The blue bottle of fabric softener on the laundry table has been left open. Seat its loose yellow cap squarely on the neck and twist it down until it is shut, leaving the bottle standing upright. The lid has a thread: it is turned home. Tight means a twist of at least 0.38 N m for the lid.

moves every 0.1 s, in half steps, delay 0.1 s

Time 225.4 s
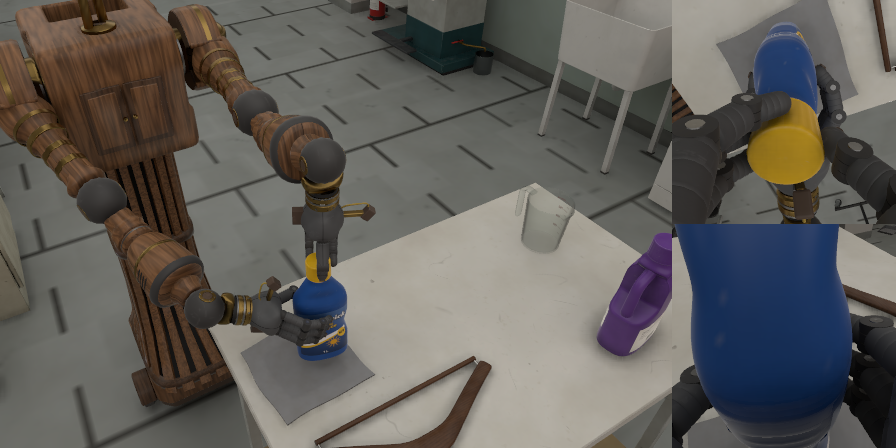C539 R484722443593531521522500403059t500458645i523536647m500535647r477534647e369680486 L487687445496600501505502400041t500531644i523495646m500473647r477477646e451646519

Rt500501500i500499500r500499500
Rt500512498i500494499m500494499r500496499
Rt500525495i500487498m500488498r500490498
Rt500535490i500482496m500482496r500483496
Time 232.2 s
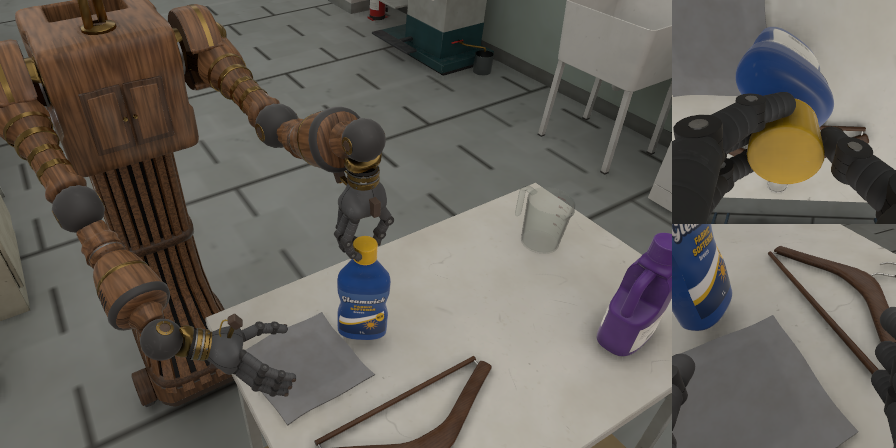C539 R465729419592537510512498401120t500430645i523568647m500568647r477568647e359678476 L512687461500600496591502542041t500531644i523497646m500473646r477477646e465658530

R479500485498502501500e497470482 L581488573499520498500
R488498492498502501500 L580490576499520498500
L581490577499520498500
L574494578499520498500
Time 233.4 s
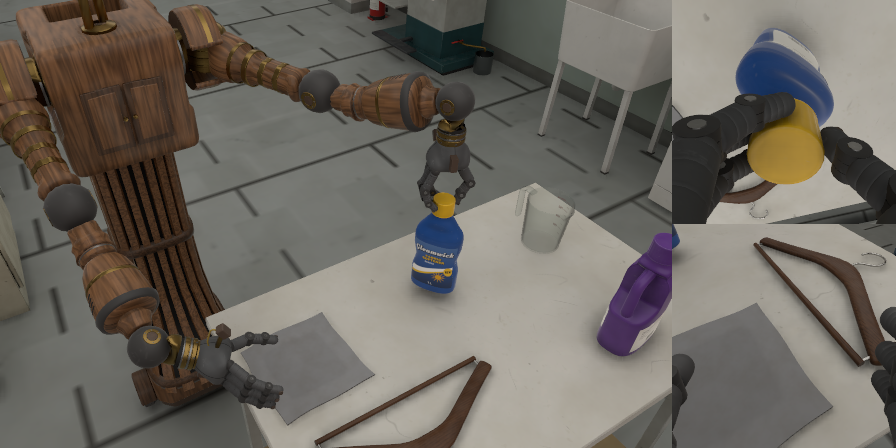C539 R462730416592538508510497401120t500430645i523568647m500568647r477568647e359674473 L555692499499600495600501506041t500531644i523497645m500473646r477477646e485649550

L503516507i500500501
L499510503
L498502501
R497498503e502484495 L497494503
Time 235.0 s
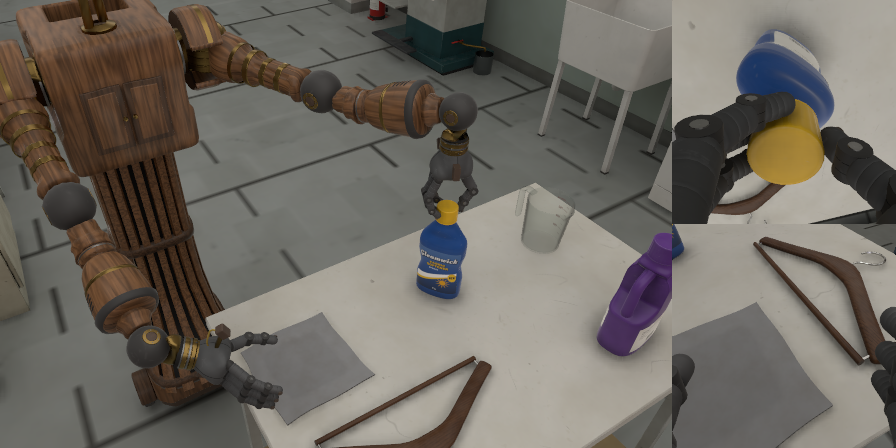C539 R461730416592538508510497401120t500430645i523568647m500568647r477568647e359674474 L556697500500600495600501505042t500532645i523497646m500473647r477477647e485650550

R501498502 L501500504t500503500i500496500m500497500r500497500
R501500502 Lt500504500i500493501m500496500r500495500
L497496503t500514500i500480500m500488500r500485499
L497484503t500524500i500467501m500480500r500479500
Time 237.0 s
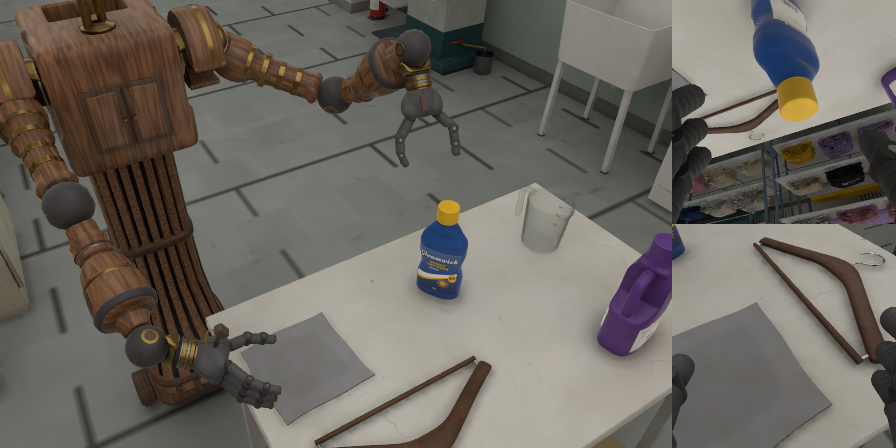C539 R461729416592538508510497401120t500430645i523568647m500568647r477568647e359674474 L547674519518589458598484508100t500560645i523442647m500442647r477442647e493675595

R500500500
hold
hold
hold
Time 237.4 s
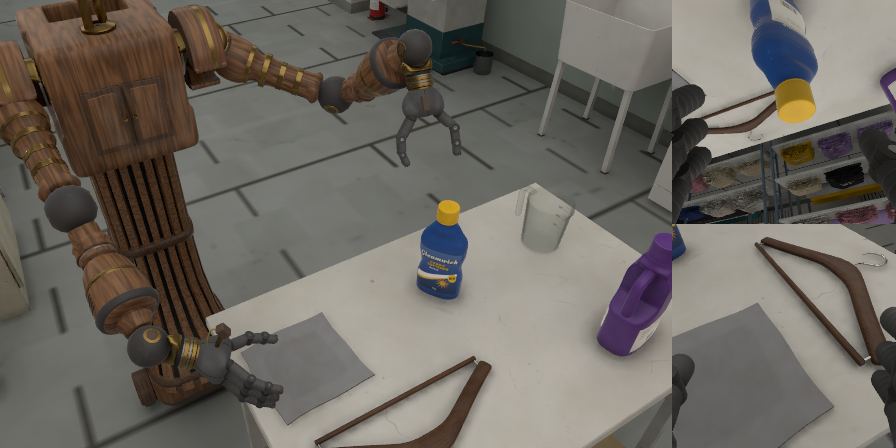C539 R461730416592538509510497401120t500430645i523568647m500568647r477568647e359676474 L547674519517589458598485508100t500560645i523442647m500442647r477442647e493675595

Re502488495
L501502497
R499500498 L504504499
L502502499
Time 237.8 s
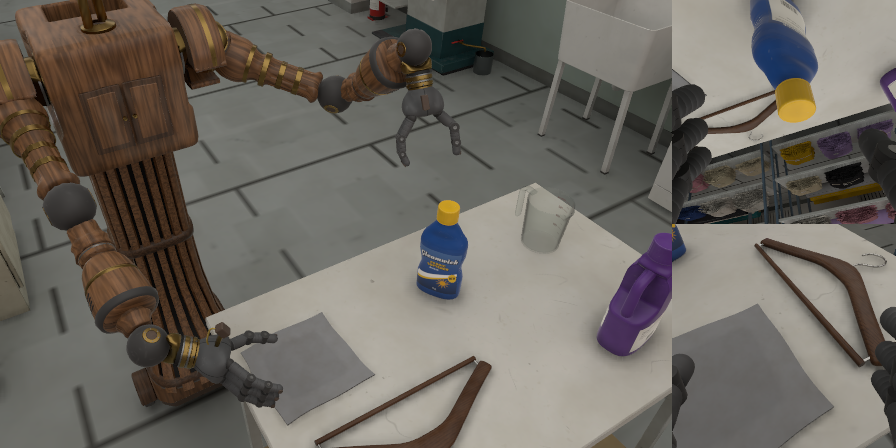C539 R461729416592538508510497401120t500430645i523568647m500568647r477568647e359674473 L547674519517589458598484508100t500560645i523442647m500442647r477442647e493675595

hold
hold
hold
hold
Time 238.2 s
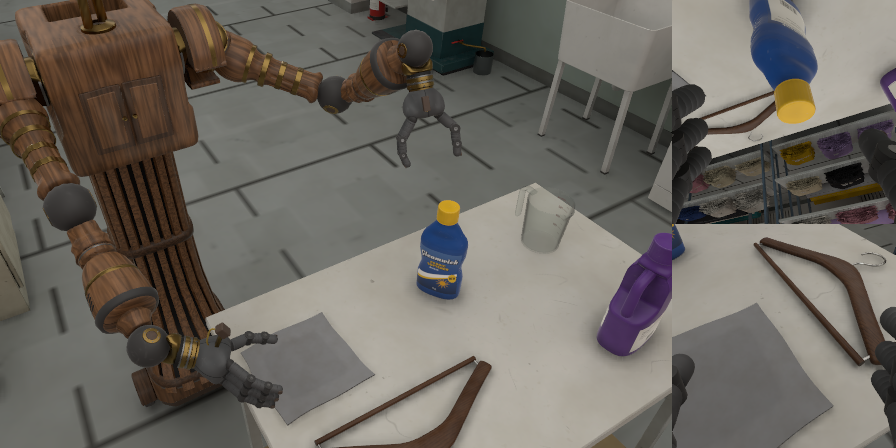C539 R461729416592538508510497401120t500430645i523568647m500568647r477568647e359674474 L548674519517589458599485508100t500560645i523442647m500442647r477442647e493675595

hold
hold
hold
hold
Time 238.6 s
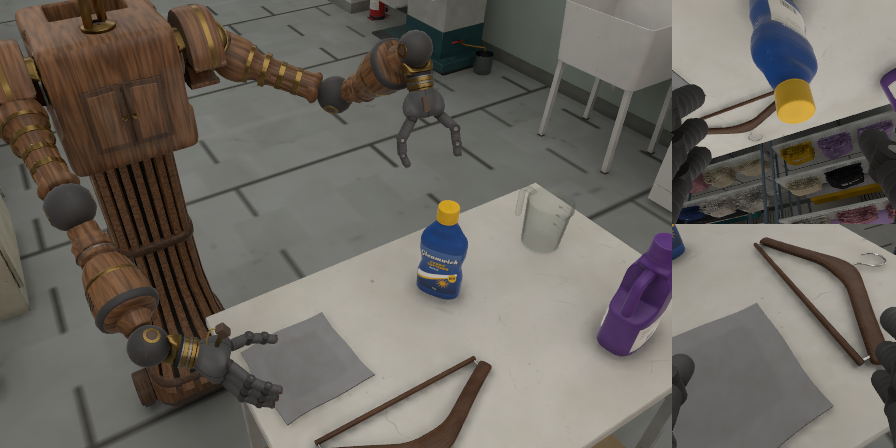C539 R461729416592538508510497401120t500430645i523568647m500568647r477568647e359674474 L548674519517589458599485508100t500560645i523442647m500442647r477442647e493675595

hold
hold
hold
hold
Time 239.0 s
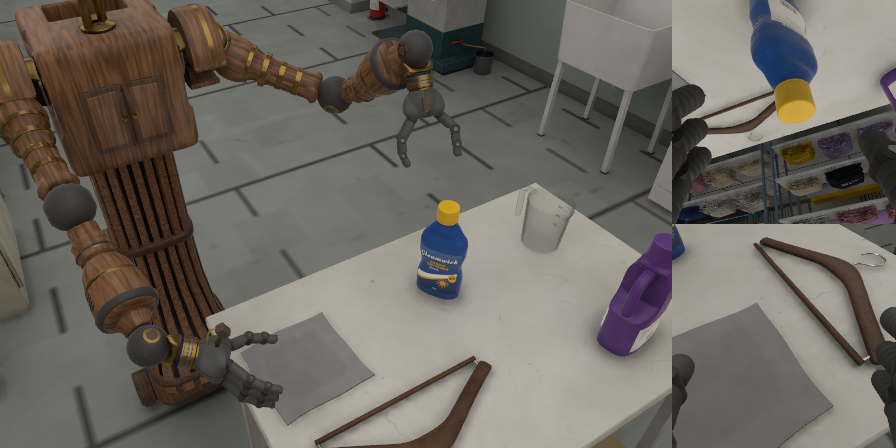C539 R461729416592538508510497401120t500430645i523568647m500568647r477568647e359674474 L548674519517589458599485508100t500560645i523442647m500442647r477442647e493675595

done
